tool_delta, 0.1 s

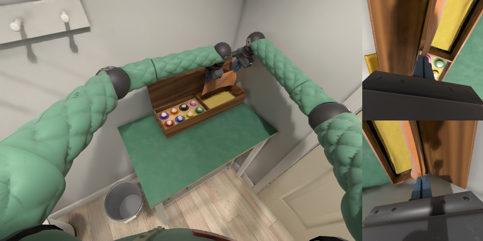R 339 584 892, -17 95 28, -47 -32 82, 2. L 151 584 783, -17 94 28, 47 33 -82, 2. Base. Head 2 50. Camera 812, 0 77 63, 100 0 0

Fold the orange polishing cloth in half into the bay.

R499516524496500500498 L501484525504500500498 B500500500
